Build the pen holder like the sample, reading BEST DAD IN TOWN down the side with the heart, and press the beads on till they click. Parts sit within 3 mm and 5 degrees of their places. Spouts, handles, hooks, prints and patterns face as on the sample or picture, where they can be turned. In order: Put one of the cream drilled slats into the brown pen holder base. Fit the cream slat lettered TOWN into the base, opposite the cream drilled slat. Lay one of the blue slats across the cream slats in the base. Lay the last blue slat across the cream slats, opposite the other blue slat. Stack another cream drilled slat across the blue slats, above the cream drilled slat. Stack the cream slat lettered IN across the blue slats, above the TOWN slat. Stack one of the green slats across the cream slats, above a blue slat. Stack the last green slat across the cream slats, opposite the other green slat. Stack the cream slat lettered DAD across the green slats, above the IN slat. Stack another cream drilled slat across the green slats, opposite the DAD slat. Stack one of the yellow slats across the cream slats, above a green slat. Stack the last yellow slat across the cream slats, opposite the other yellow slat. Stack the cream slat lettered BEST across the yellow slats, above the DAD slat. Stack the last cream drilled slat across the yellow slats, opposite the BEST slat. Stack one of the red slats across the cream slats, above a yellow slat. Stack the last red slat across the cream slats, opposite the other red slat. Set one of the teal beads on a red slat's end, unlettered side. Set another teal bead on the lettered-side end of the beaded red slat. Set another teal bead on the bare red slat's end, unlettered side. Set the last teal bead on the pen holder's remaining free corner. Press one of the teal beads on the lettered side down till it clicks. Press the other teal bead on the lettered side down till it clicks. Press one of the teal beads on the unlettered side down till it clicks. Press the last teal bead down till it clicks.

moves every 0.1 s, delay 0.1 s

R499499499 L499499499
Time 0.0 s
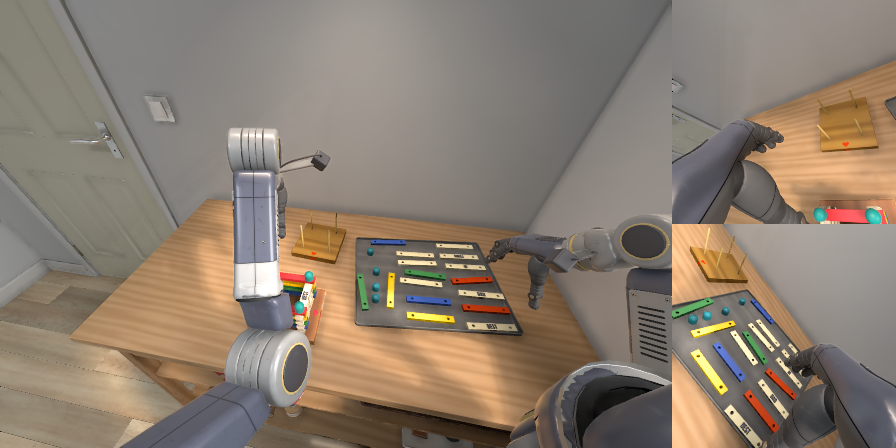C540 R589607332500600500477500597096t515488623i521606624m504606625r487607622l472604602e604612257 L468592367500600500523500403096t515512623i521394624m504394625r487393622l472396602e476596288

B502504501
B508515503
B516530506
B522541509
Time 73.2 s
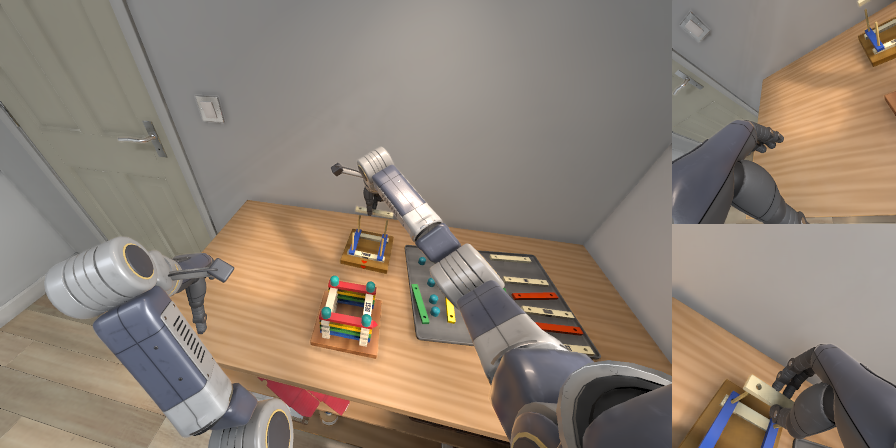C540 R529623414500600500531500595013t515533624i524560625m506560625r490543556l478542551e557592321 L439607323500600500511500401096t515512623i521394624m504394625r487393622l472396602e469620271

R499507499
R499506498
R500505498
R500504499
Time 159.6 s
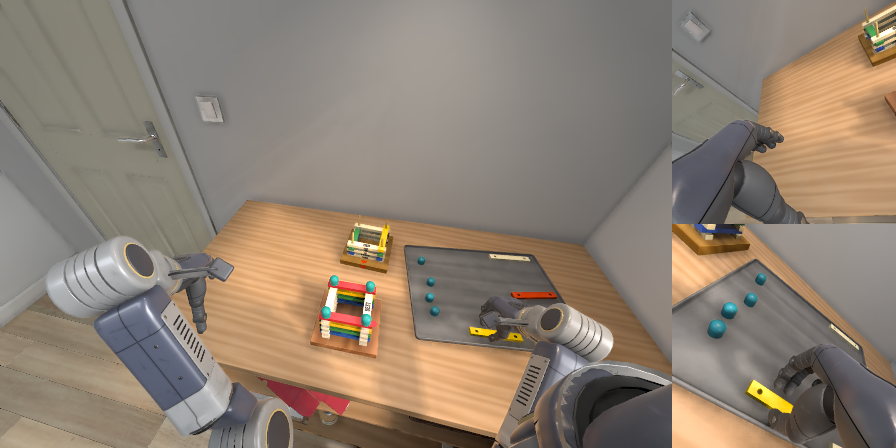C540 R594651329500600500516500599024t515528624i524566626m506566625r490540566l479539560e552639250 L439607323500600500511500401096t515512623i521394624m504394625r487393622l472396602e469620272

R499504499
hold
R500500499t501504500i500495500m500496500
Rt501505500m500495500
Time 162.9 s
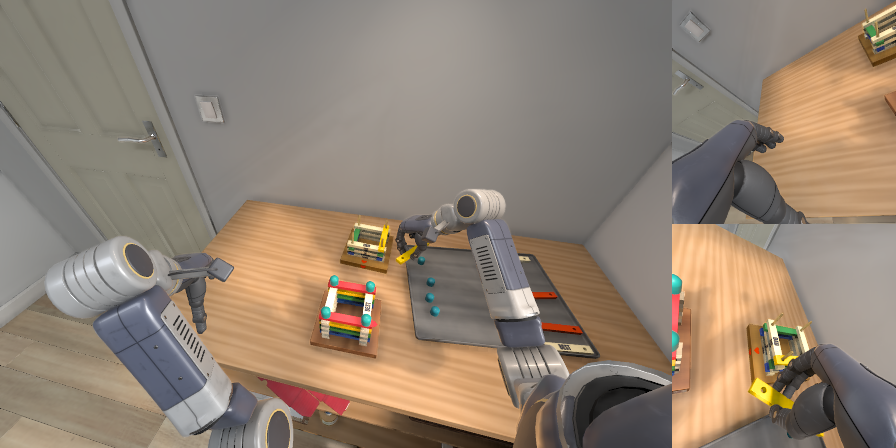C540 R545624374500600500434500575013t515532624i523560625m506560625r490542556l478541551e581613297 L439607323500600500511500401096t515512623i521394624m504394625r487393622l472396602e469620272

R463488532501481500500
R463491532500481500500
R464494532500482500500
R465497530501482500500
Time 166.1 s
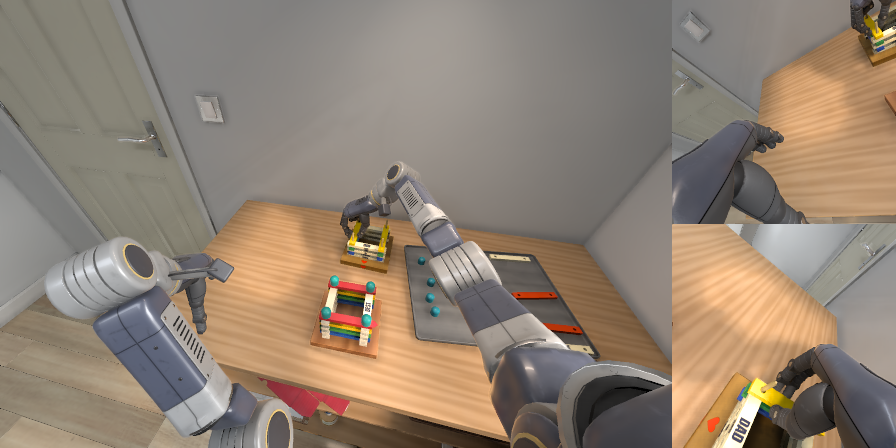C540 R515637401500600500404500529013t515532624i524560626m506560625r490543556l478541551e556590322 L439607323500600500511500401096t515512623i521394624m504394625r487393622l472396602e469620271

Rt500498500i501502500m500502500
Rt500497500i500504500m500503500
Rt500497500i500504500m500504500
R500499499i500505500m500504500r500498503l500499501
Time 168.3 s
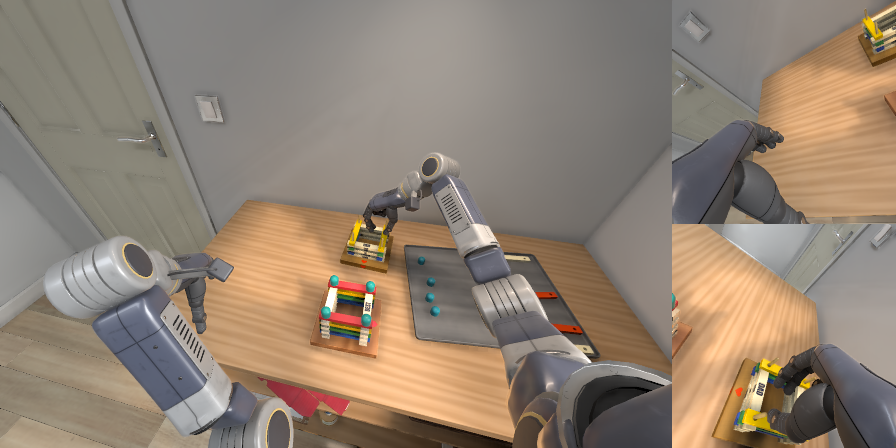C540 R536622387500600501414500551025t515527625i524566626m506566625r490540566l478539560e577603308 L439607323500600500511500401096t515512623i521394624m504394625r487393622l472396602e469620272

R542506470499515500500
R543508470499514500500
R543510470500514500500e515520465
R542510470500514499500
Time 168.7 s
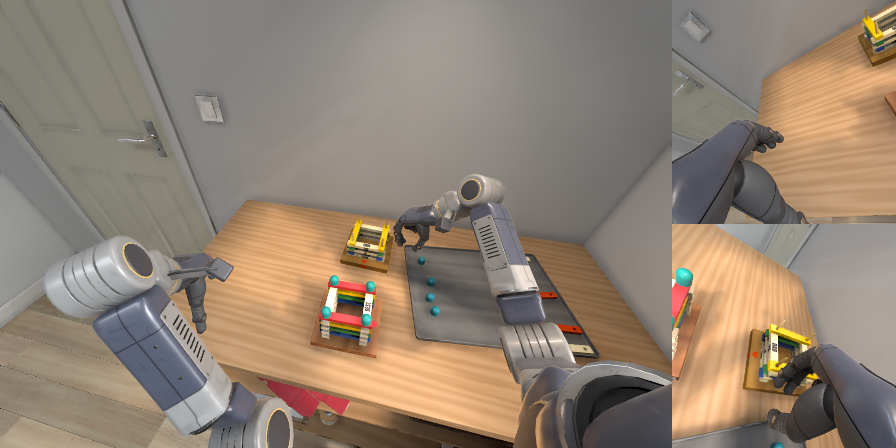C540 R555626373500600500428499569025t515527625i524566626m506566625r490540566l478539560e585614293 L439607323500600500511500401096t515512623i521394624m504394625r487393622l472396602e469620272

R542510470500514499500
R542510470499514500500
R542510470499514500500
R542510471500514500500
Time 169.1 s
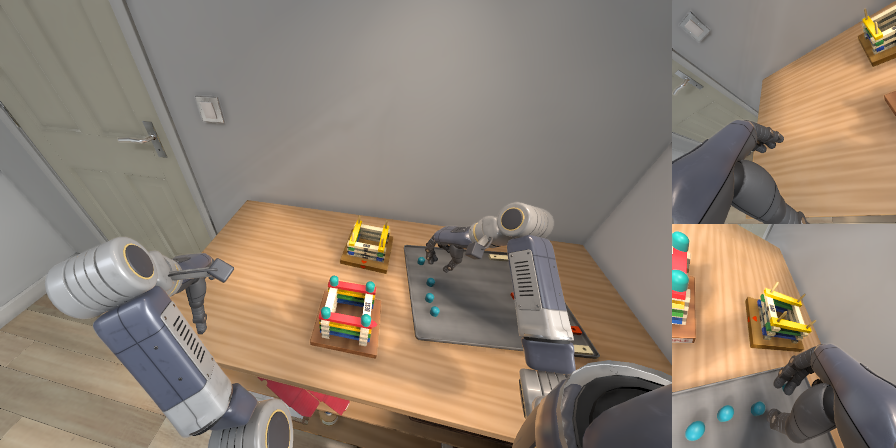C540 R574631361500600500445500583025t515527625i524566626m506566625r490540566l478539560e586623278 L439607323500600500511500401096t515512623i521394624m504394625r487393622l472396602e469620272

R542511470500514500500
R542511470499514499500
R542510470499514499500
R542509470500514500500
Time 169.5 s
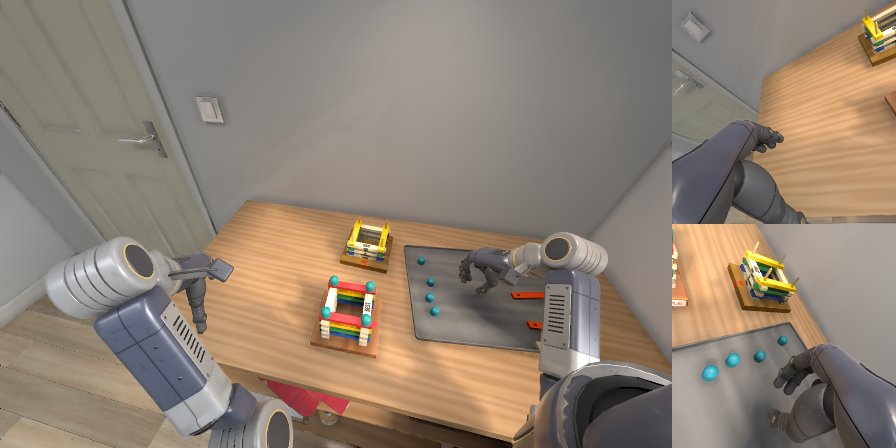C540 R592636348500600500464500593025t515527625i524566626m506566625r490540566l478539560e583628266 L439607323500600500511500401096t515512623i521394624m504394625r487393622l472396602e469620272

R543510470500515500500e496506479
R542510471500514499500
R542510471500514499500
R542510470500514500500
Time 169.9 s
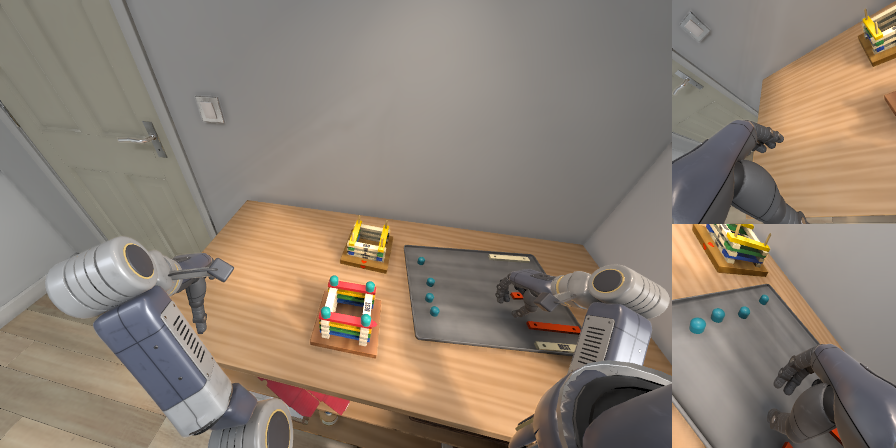C540 R611640335500600501485499599025t515527625i524566626m506566625r490540566l478539560e580631258 L439607323500600500511500401096t515512623i521394624m504394625r487393622l472396602e469620272

R542510470499514500500e494504495
R541510471499514500500e494503502
R537509474500513500500e495502503
R528506480500510499500e498501501
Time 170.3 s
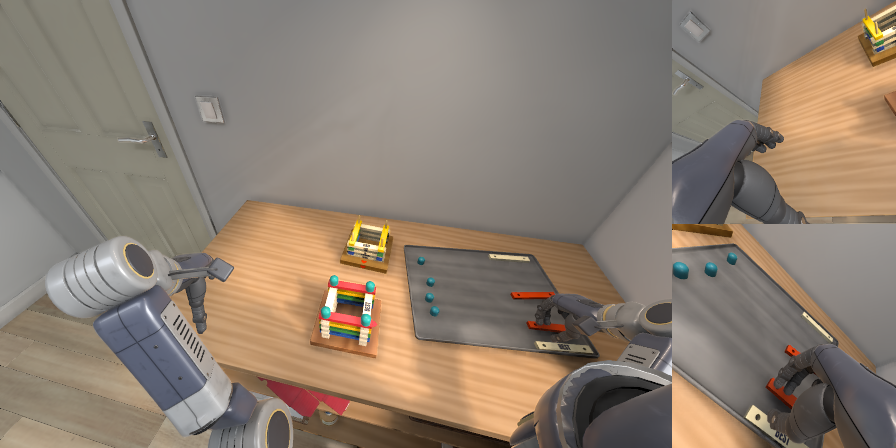C540 R629645323499600500506500600025t515527625i524566626m506566625r490540566l478539560e578632257 L439607323500600500511500401096t515512623i521394624m504394625r487393622l472396602e469620272

R518504486500506499500e500500502
R509501493500503499500
hold
hold
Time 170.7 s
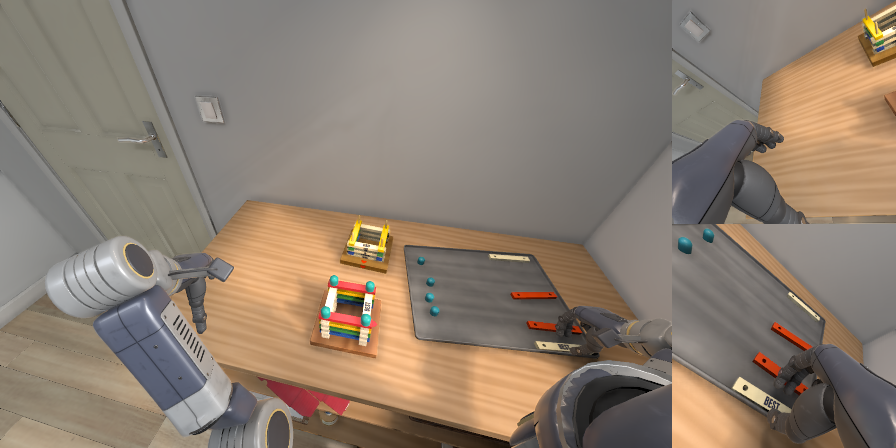C540 R634646319500600500512500599025t515527625i524566626m506566625r490540566l478539560e578632258 L439607323500600500511500401096t515512623i521394624m504394625r487393622l472396602e469620272

hold
R499499499
R499500499
R501503504
R503506508500499500500
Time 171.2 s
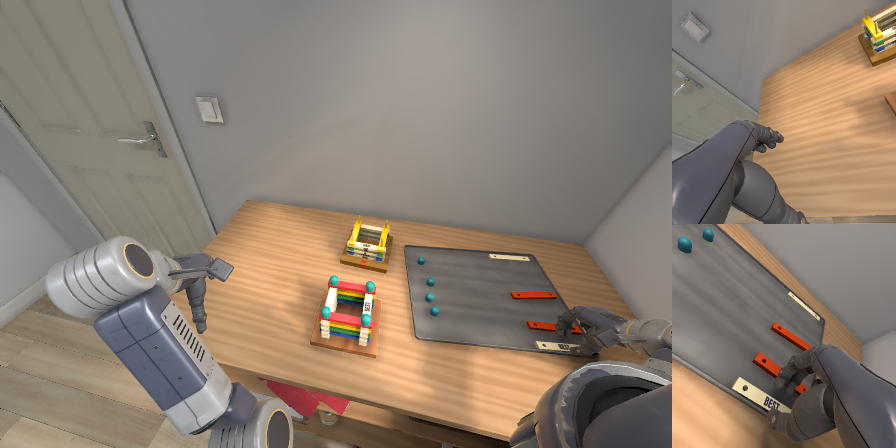C540 R634647320500600500512500599025t515527625i524566626m506566625r490540566l478539560e578632258 L439607323500600500511500401096t515512623i521394624m504394625r487393622l472396602e469620272

R503509507
R501510505500499500500
R500507503
R500503502
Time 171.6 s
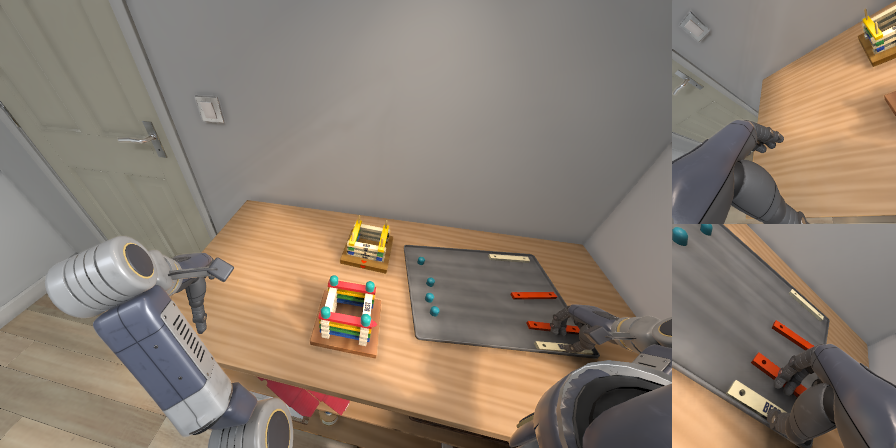C540 R635651323500600500510500599025t515527625i524566626m506566625r490540566l478539560e578632259 L439607323500600500511500401096t515512623i521394624m504394625r487393622l472396602e469620272

R500502504
R500502507
R500502508t500502500
R500502508
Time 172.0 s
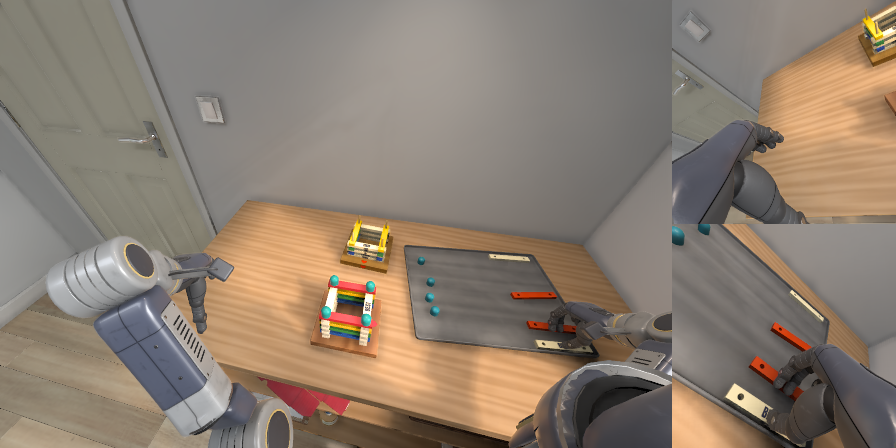C540 R636651326500600500510500599025t515527625i524566626m506566625r490540566l478539560e580631260 L439607324500600500511500401096t515512623i521394624m504394625r487393622l472396602e469620272

R500502508t499502500
R500502507
hold
hold
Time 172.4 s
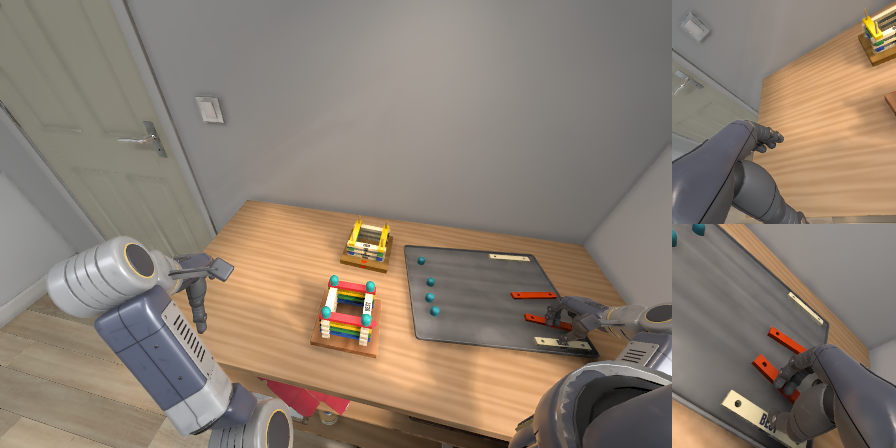C540 R636651329500600500510500599023t515528624i524566626m506566625r490540566l478539560e581631261 L439607324500600500511500401096t515512623i521394624m504394625r487393622l472396602e469620272

hold
R499499491500501500500t500499500
R499496484
R500498484501501500500
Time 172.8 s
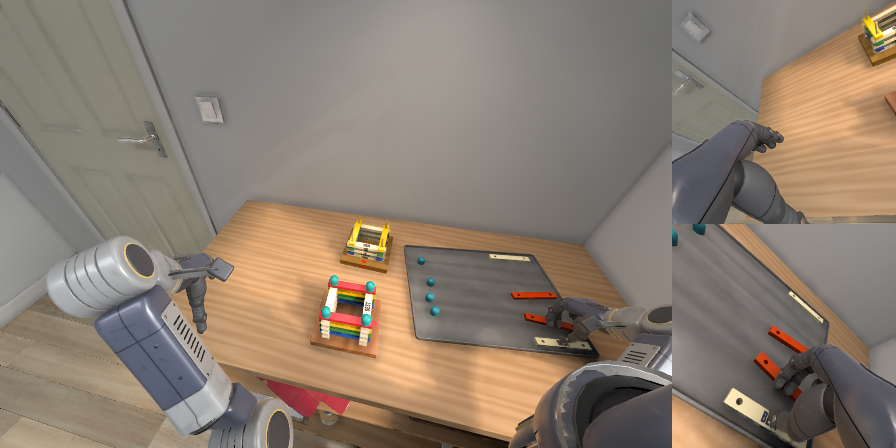C540 R636650325500600499511501599024t515528624i524566626m506566625r490540566l478539560e580631260 L439607323500600500511500401096t515512623i521394624m504394625r487393622l472396602e469620272

R499502488501501500500
R499503495
R500501500
R500500505
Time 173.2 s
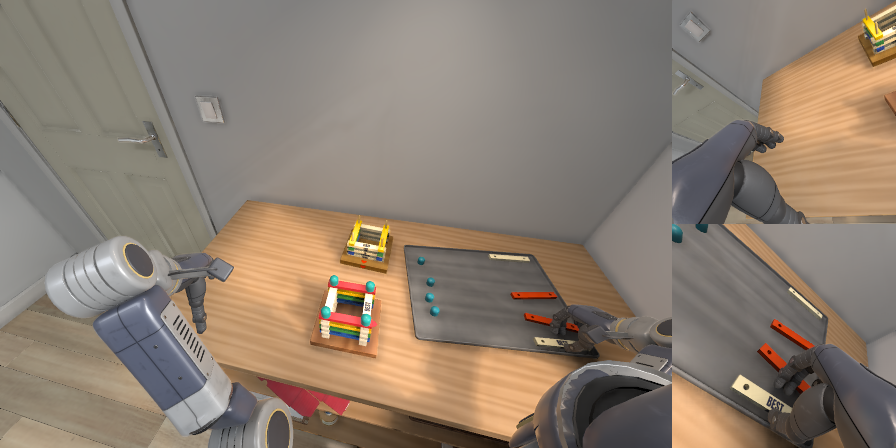C540 R636651323500600500512500599024t515527624i524566626m506566625r490540566l478539560e578632259 L439607323500600500511500401096t515512623i521394624m504394625r487393622l472396602e469620272

R501500507
hold
Rt501500500
R499499499
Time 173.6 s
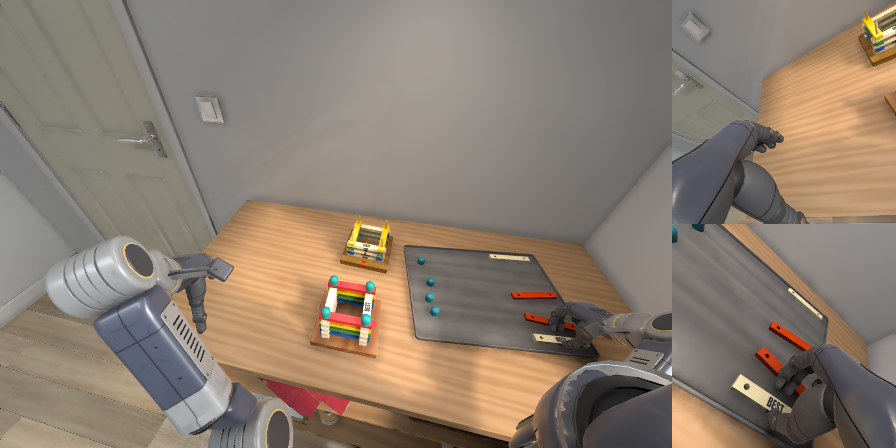C540 R636651325500600500512500599025t515527624i524566626m506566625r490540566l478539560e579631260 L439607323500600500511500401096t515512623i521394624m504394625r487393622l472396602e469620272

hold
hold
R498498497500501500500
R496499494500502500500
R496502494
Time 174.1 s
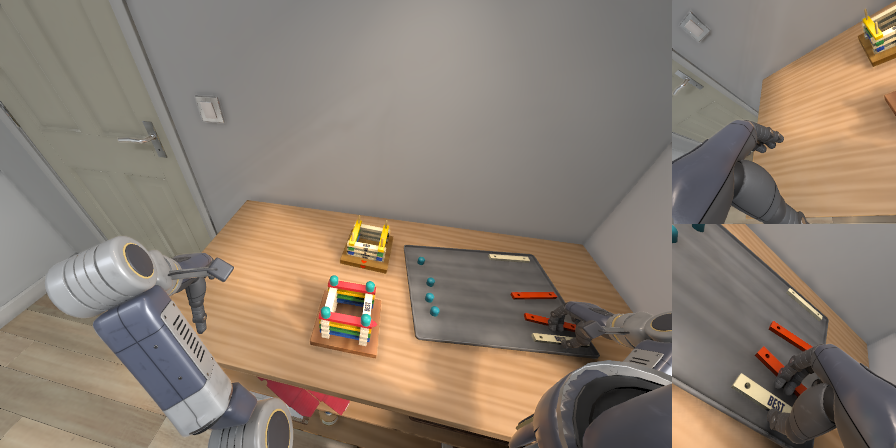C540 R636651325500600500513500599025t515527625i524566626m506566625r490540566l478539560e578632259 L439607323500600500511500401096t515512623i521394624m504394625r487393622l472396602e469620272

R498506497
R500505499
hold
Rt499500500
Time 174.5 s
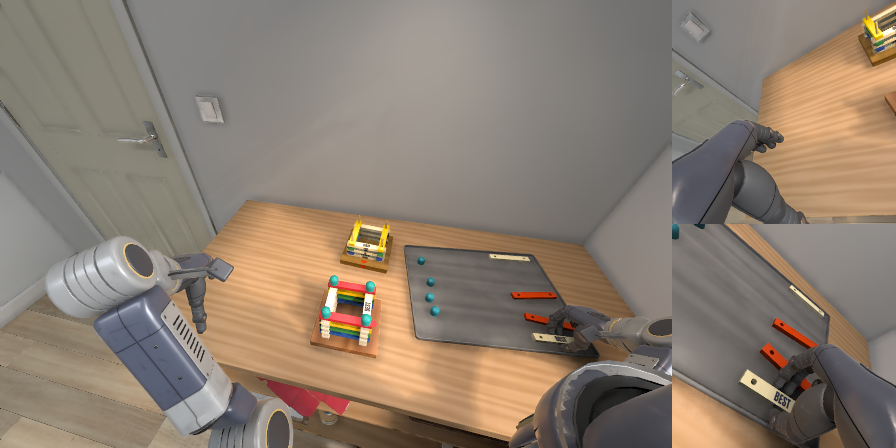C540 R635653324500600500514500599025t516527625i524566626m506566625r490540566l478539560e577633259 L439607323500600500511500401096t515512623i521394624m504394625r487393622l472396602e469620272

Rt499505500i500494500m500495500
hold
Rt500506500i499493500m500495500
Rt500505500m500495500
Rt501505499i499497499m500498499
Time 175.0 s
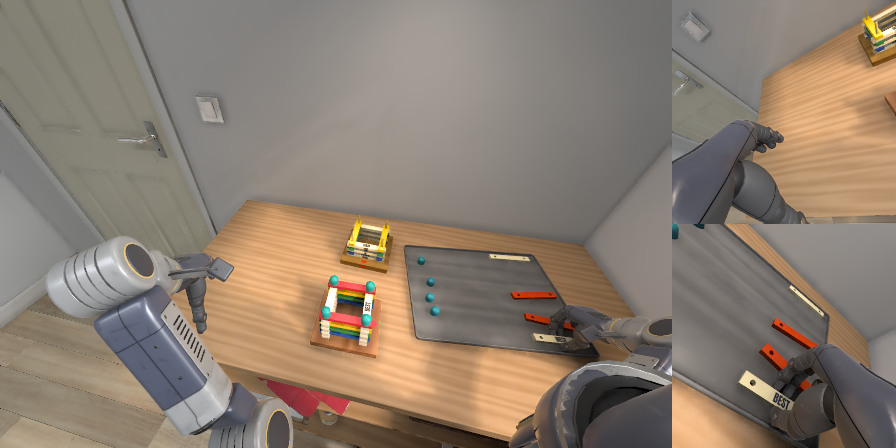C540 R635653324500600500514500599016t515531625i524561626m506562626r490540566l478539560e577633259 L439607323500600500511500401096t515512623i521394624m504394625r487393622l472396602e469620272

Rt501512496i499494497m500496497r500500498l501500498
R499501499t502519493i499490496m500493496r500500497
Rt502520492m500492496r500500497l501500497
Rt502520493i498490497m499491497r500500497
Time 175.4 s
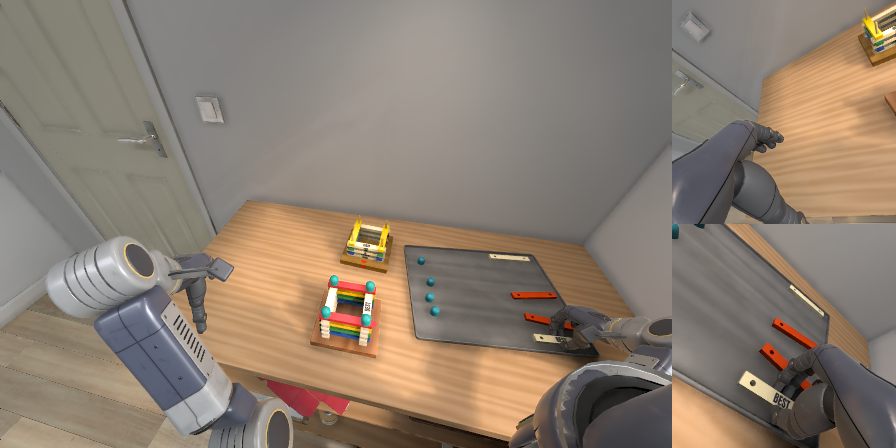C540 R635653324500600500514500599013t515532624i524560625m506561625r490540564l479539558e577633259 L439607323500600500511500401096t515512623i521394624m504394625r487393622l472396602e469620272

Rr500500497l501500498
Rr500500497l501500498
Rm500491496r500500497l500500498
hold
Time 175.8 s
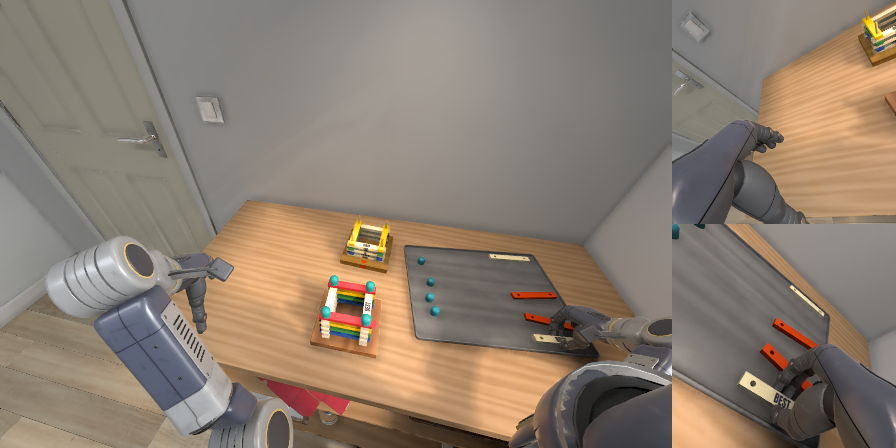C540 R635653324500600500514500599013t514532624i524560625m506560625r490540560l479539555e577633259 L439607323500600500511500401096t515512623i521394624m504394625r487393622l472396602e469620272

R500496499r500501497l500500498
R499487499
R494476502
R484466508r500501499l500501499
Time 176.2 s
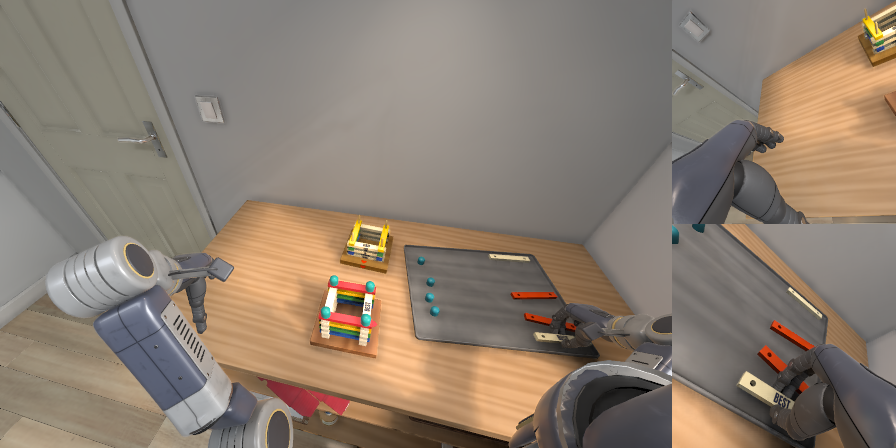C540 R634648324500600500514500599013t514533624i524560626m506560625r490541557l479540553e578632259 L439607323500600500511500401096t515512623i521394624m504394625r487393622l472396602e469620272

R472466516500501500500
R461476522500502500500
R454485526500502500500r499501499l500501499
R452488527500502500500
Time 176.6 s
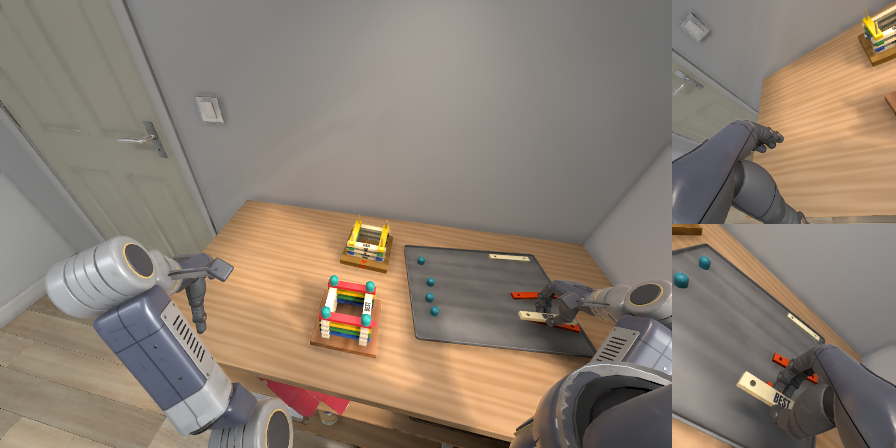C540 R619637334500600500516500599013t514533624i524560626m506560625r490542557l478541552e576632263 L439607323500600500511500401096t515512623i521394624m504394625r487393622l472396602e469620272

R452488527500502500500e494501508
R453488527500502500500e497499510
R454487527501502501500e498498514
R453487527501502501500e499497517
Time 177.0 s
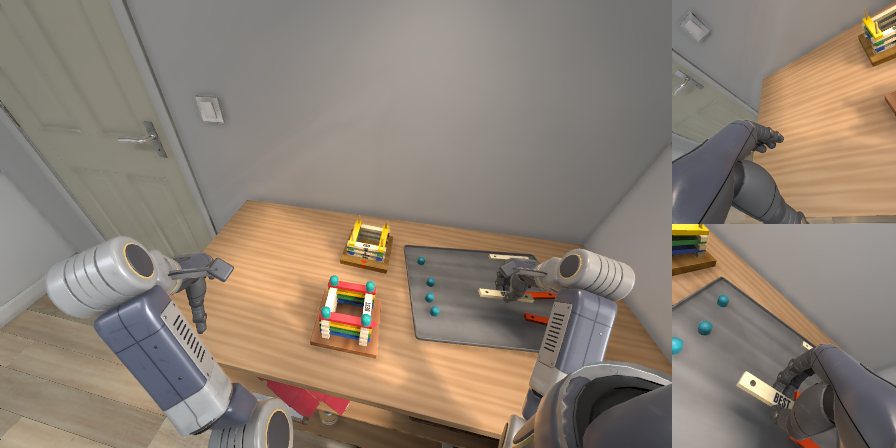C540 R599632346500600500519500598013t514533624i524560626m506560625r490542556l478541551e574632268 L439607323500600500511500401096t515512623i521394624m504394625r487393622l472396602e469620272

R452487527500502500500
R452488527500502500500
R453488527500502500500
R453488526500502500500
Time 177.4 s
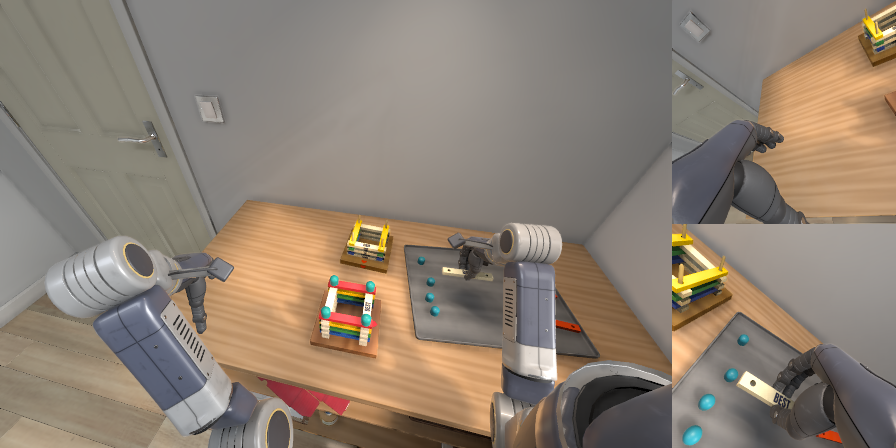C540 R578627359500600500522500598013t514533624i524560626m506560625r490542556l478541551e574629278 L439607323500600500511500401096t515512623i521394624m504394625r487393622l472396602e469620272

R453487526501502500500
R453487527501502500500
R452488527501502500500
R452489527500502500500
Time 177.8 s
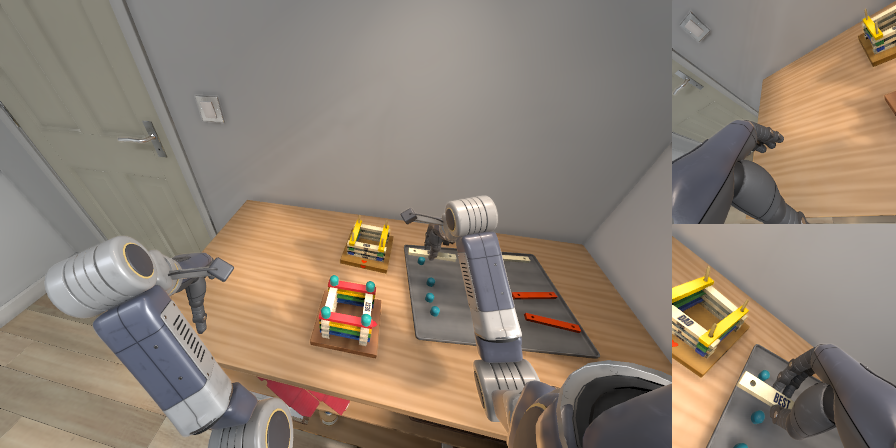C540 R558622371500600500525500597013t514533624i524560626m506560625r490542556l478541551e571623292 L439607323500600500511500401096t515512623i521394624m504394625r487393622l472396602e469620272

R452491527500502500500e486480532
R452494527501502501500e483480530
R453496527501502501500e479481527
R453498526501502500500
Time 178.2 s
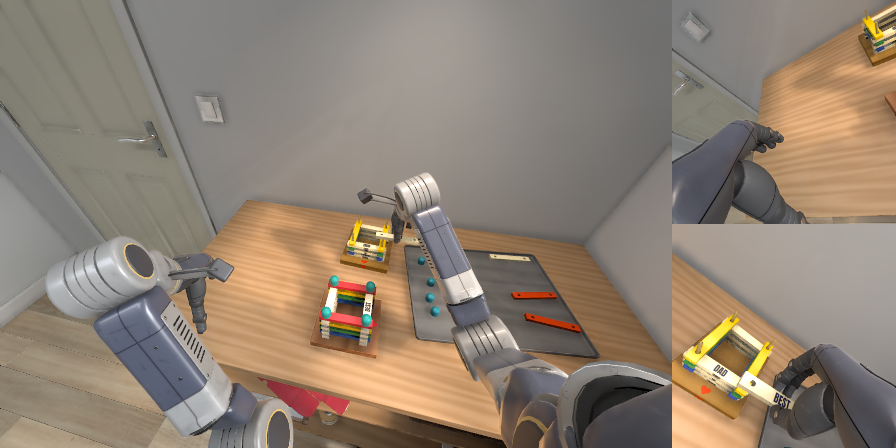C540 R538620384500600500528500596013t514533624i524560626m506560625r490542556l478541551e564615305 L439607323500600500511500401096t515512623i521394624m504394625r487393622l472396602e469620272

R459499523
R470500516501501500500
R483500509
R493499503
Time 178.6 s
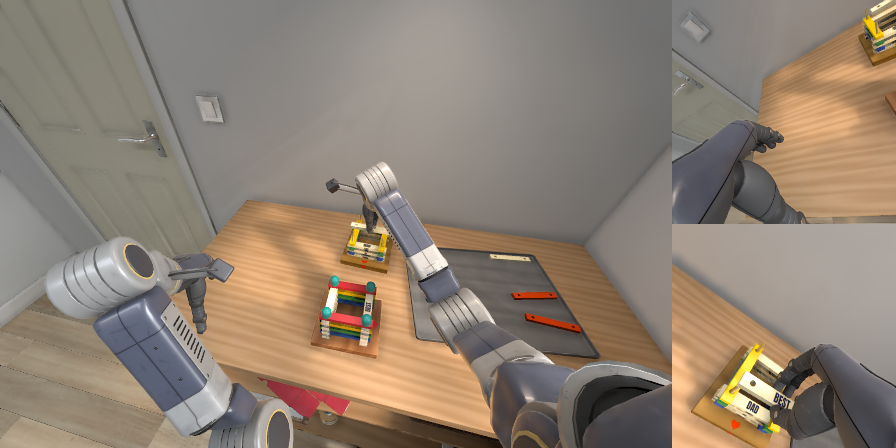C540 R524620392500600500530500595013t514533624i524560626m506560625r490542556l478541551e556609312 L439607323500600500511500401096t515512623i521394624m504394625r487393622l472396602e470620271

hold
R500499498500500500500
hold
hold
R500505499500501500500
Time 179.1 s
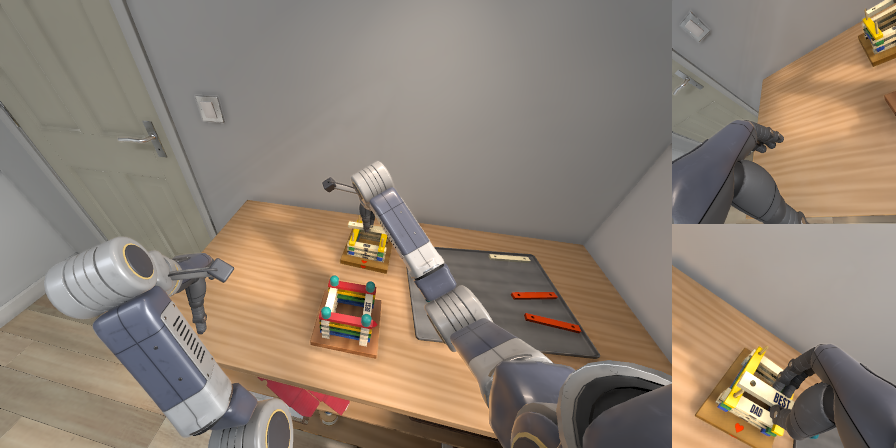C540 R524620392500600500530500595013t514533624i524560626m506560625r490542556l478541551e555609312 L439607323500600500511500401096t515512623i521394624m504394625r487393622l472396602e469620272

R501511498500502500500
R500512498500502500500
R500510499
R500507499
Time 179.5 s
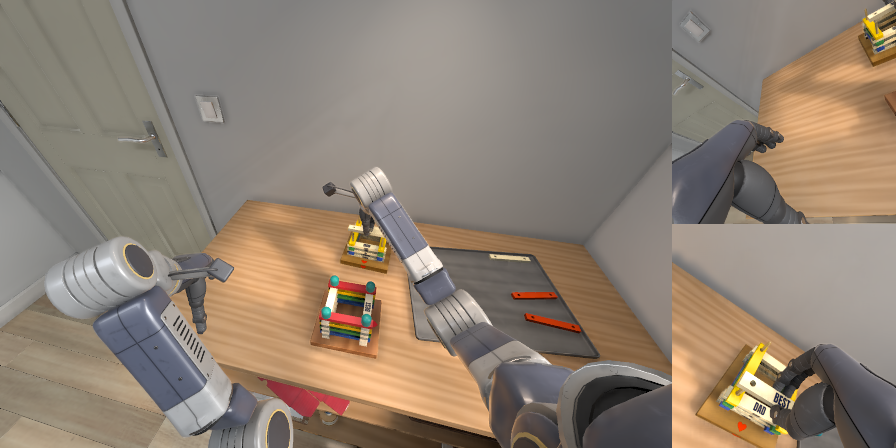C540 R524624392500600500532500595013t514533624i524560626m506560625r490542556l478541551e555611310 L439607323500600500511500401096t515512623i521394624m504394625r487393622l472396602e469620272

R500506499
R500505498
R500505498
hold
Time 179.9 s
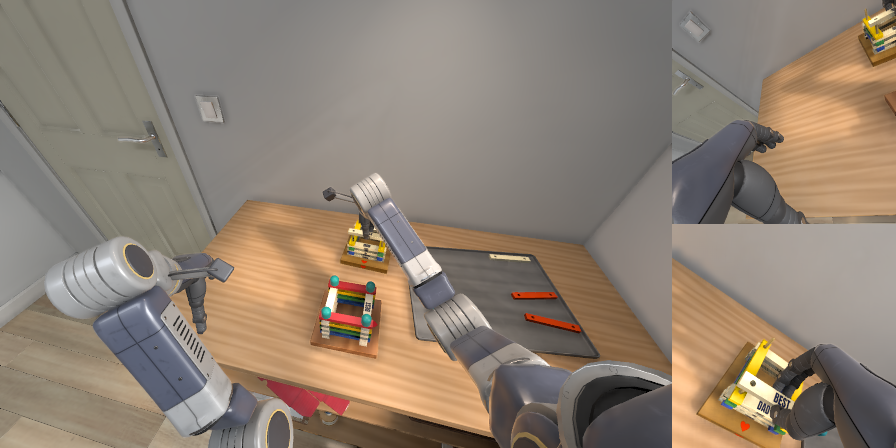C540 R524627392500600500532500595013t514533624i524560626m506560625r490542556l478541551e555612309 L439607323500600500511500401096t515512623i521394624m504394625r487393622l472396602e469620272

hold
R499499499
hold
R500500499
R500507499
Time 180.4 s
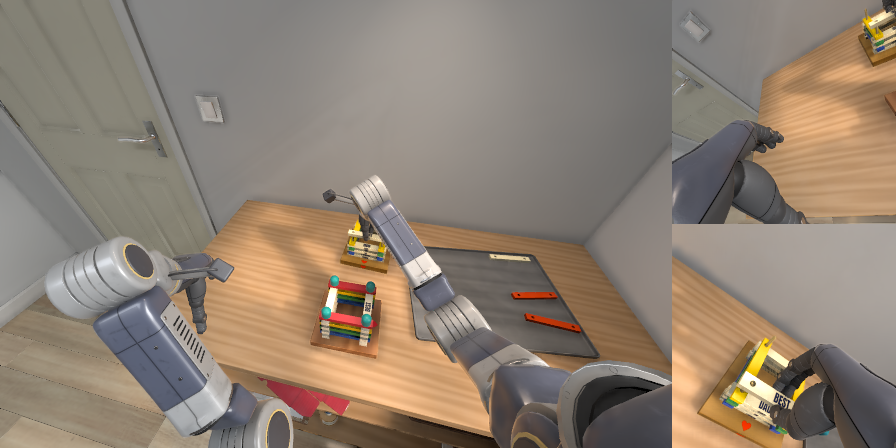C540 R524628392500600500532500595013t514533624i524560626m506560625r490542556l478541551e555613309 L439607323500600500511500401096t515512623i521394624m504394625r487393622l472396602e469620272

R500514499
R500514499
R500511499t503515496i499493498m499493497r500501500
Rt501505499i500497499m500497499
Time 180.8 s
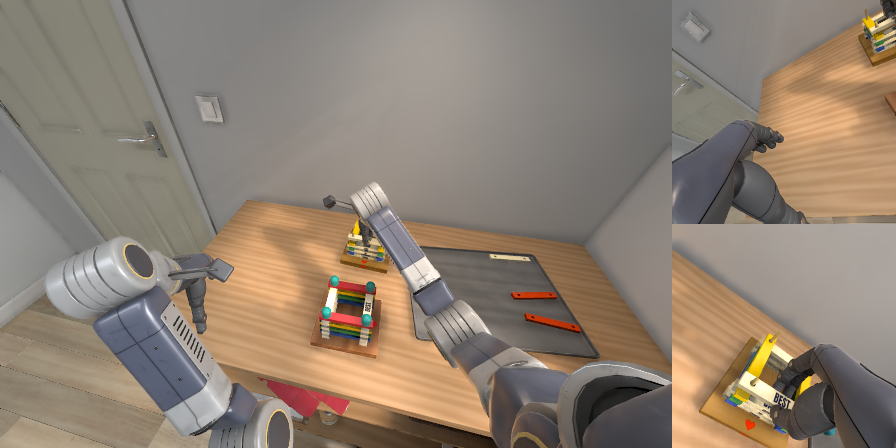C540 R524633392500600500532500595013t514533624i524560626m506560625r490542556l478541551e555615307 L439607323500600500511500401096t515512623i521394624m504394625r487393622l472396602e469620272

Rt500499500i500501500m500501500r500499500
Rt500498500i500502500m500502500r500499500
Rt500497500i500503500m500503500
R500500499t500497500i500504500m500504500
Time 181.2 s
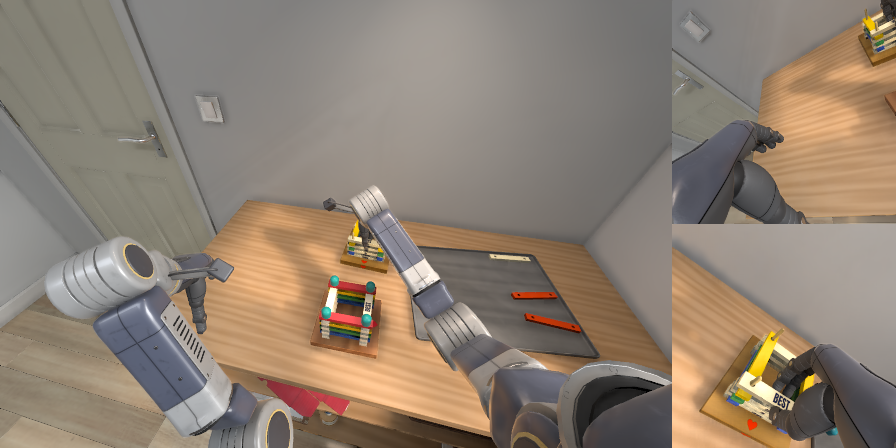C540 R524634392500600500532500595018t515530625i524562626m506562625r490542556l478541551e555615307 L439607323500600500511500401096t515512623i521394624m504394625r487393622l472396602e469620272

Ri500504500r500500501l500500501
Rr500500503l500500503
Rr500499504l500499503
Rr500499507l501498505
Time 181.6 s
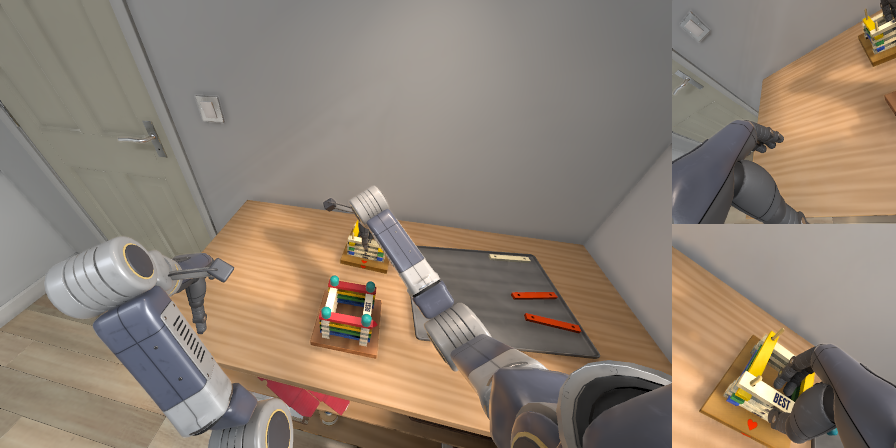C540 R524634392500600500532500595024t514527624i524566626m506566625r490542558l478541553e555615307 L439607323500600500511500401096t515512623i521394624m504394625r487393622l472396602e469620272

Rl501499503
Rr500500504l500500503
Rr500500502l500500502
Rr500500502
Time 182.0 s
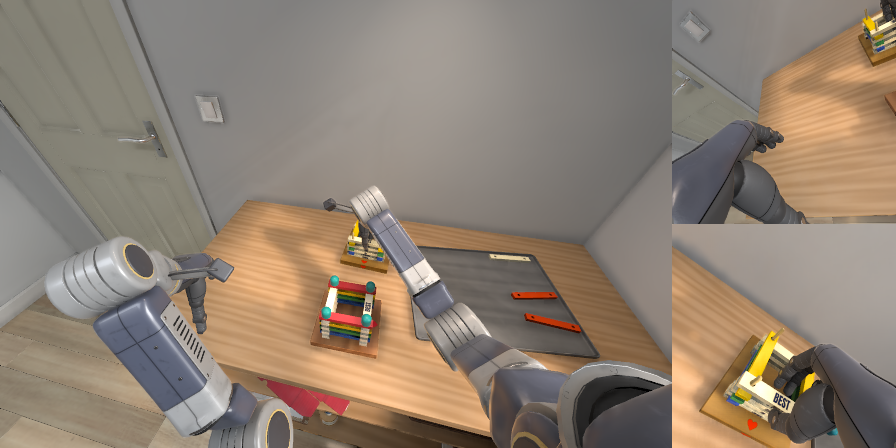C540 R524634392500600500532500595024t514527624i524566626m506566625r490540565l478540558e555615307 L439607323500600500511500401096t515512623i521394624m504394625r487393622l472396602e469620272

Rl501500501
R499498499l501500501
R500490499
R503481499
R514472499500499500500e509489508
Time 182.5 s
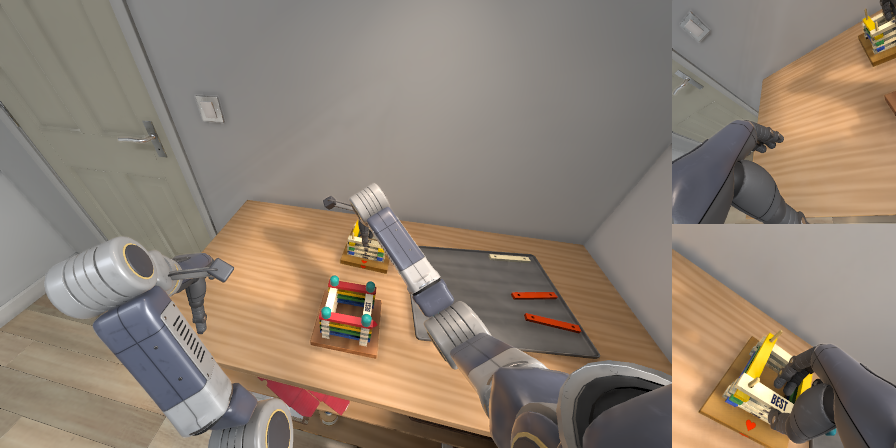C540 R524630392500600500532500595024t514527624i524566626m506566625r490541566l479540559e555614308 L439607323500600500511500401096t515512623i521394624m504394625r487393622l472396602e469620271

R527469499
R540479499500498500500
R550493499500497500500
R554503499500497500500
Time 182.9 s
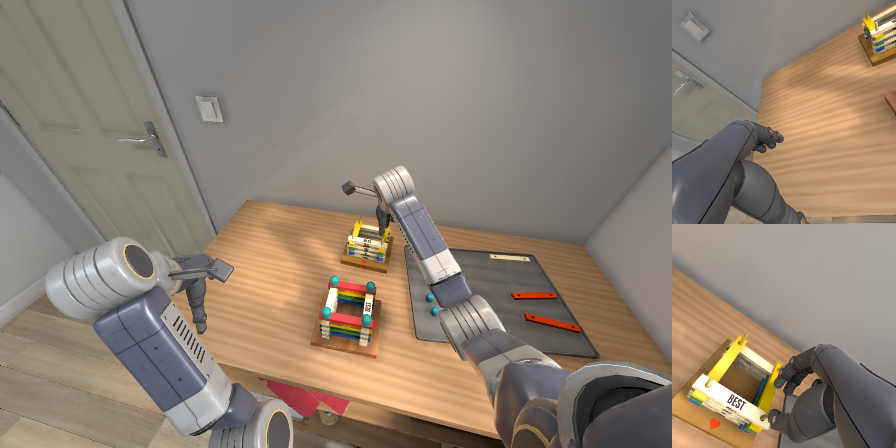C540 R541622392500600500529500596024t514527624i524566626m506566625r490541566l479540559e564612307 L439607323500600500511500401096t515512623i521394624m504394625r487393622l472396602e469620272

R553507499500497500500
R552510499500497500500e523505486
R552512499500498500500
R552512499500498499500
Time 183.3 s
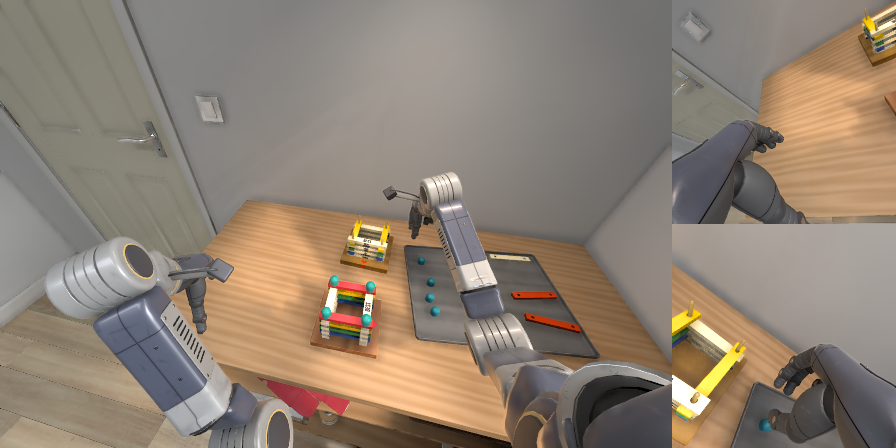C540 R564626392500600500525500597024t514527624i524566626m506566625r490541566l479540559e573615301 L439607323500600500511500401096t515512623i521394624m504394625r487393622l472396602e469620272

R552513499500497499500
R552513499500497500500
R551513499500498500500
R551512499501498500500
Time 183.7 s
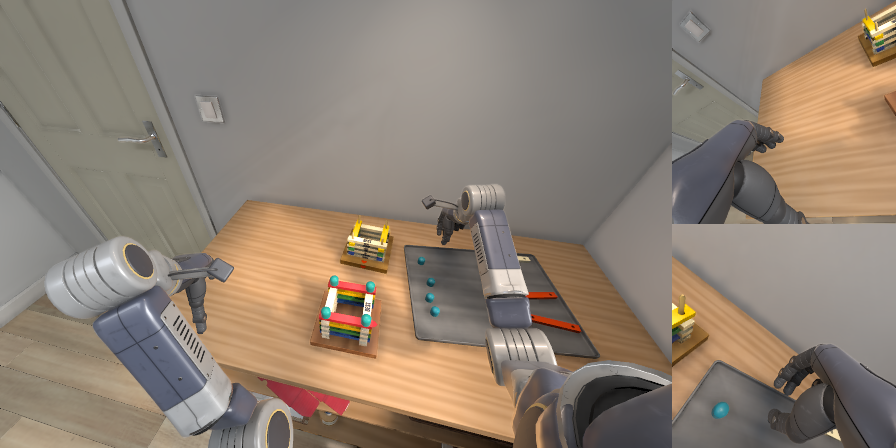C540 R587633392500600499521501598024t514527624i524566626m506566625r490541566l479540559e579615296 L439607323500600500511500401096t515512623i521394624m504394625r487393622l472396602e469620272

R552512499501497500500
R552512499e518489498
R551513500500498499500
R551513499500497499500
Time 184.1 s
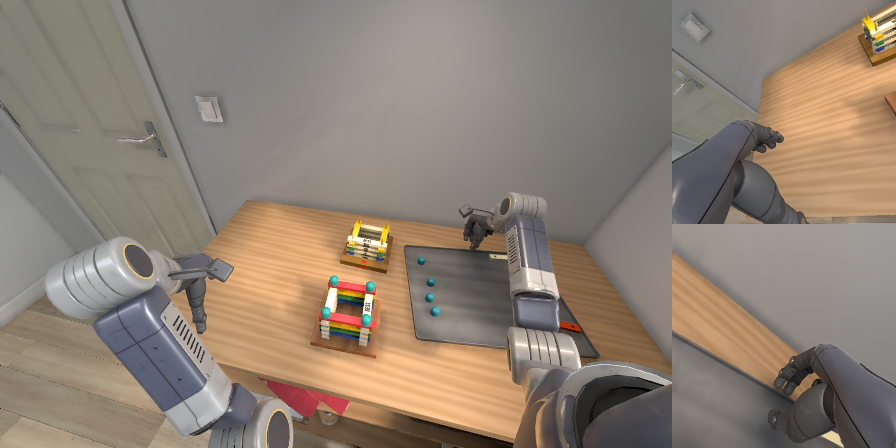C540 R610639392500600499518501598024t514527624i524566626m506566625r490541566l479540559e586611295 L439607323500600500511500401096t515512623i521394624m504394625r487393622l472396602e469620272

R551512499501497500500
R551512499501498500500
R548511499500498499500
R536508499500498499500
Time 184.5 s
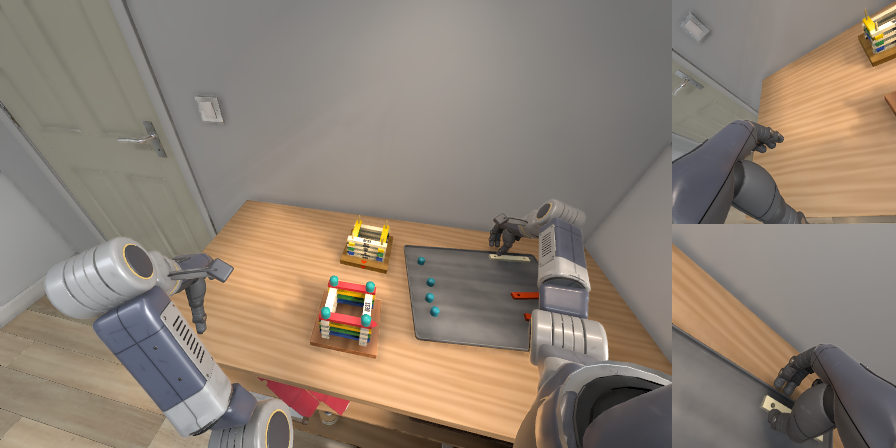C540 R632645391500600499514501599024t514527624i524566626m506566625r490541566l479540559e593601299 L439607323500600500511500401096t515512623i521394624m504394625r487393622l472396602e469620272

R522505499
R510502499
hold
hold
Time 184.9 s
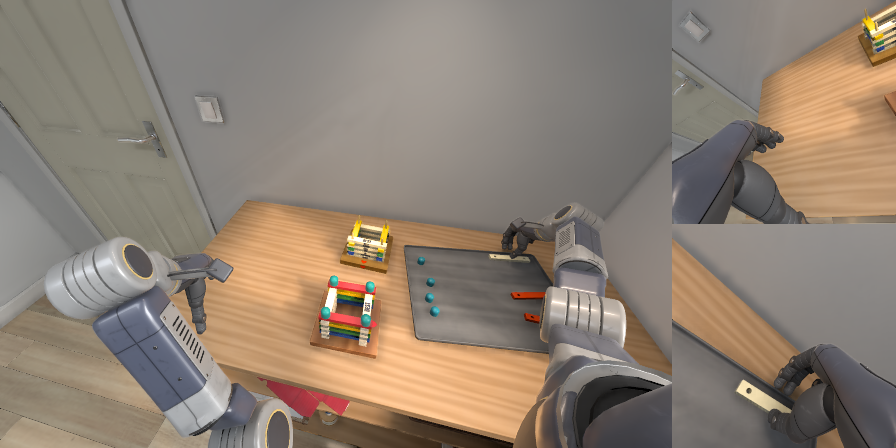C540 R639646391500600500513500599024t514527624i524566626m506566625r490541566l479540559e594594301 L439607323500600500511500401096t515512623i521394624m504394625r487393622l472396602e469620272

hold
hold
hold
R498498498
hold
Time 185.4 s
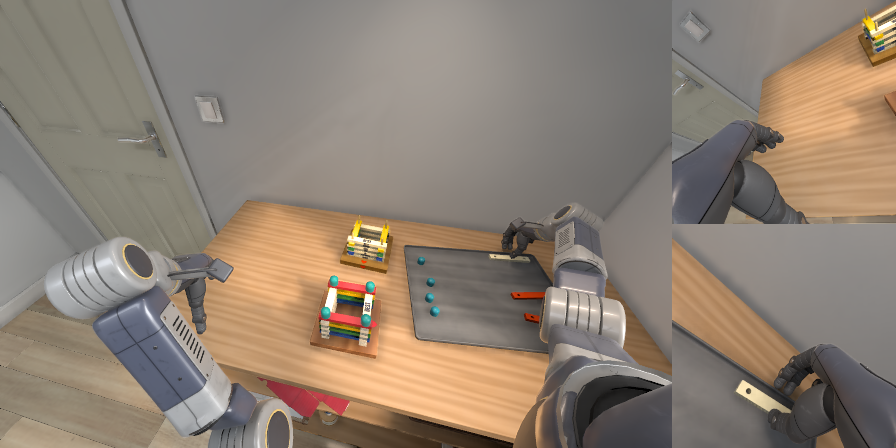C540 R638646391500600500513500599024t514527624i524566626m506566625r490541566l479540559e594595301 L439607323500600500511500401096t515512623i521394624m504394625r487393622l472396602e469620272

hold
hold
R503502497
R506506495501499500500
R505509495
